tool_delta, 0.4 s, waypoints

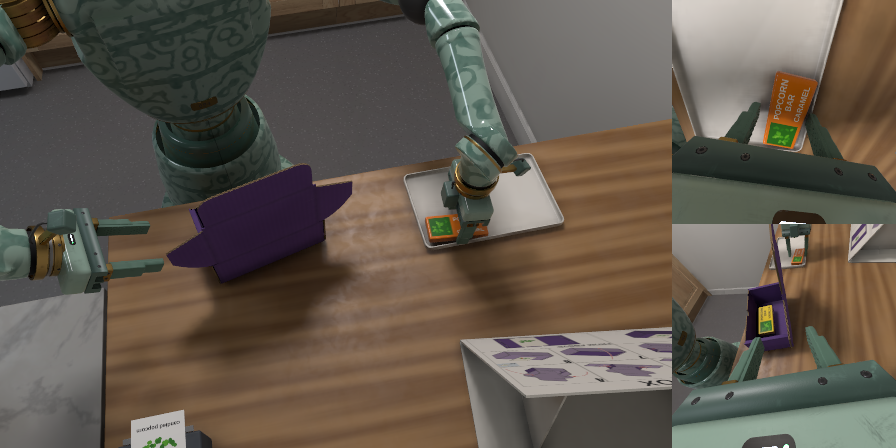R -287 680 367, 73 57 37, 45 -1 -89, 60. L 212 849 506, -2 100 1, 10 1 -100, 64. Base. Camera 876, -1 86 51, 100 2 0

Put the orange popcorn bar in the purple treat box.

R500500500 L500473499500500500501 B500500500
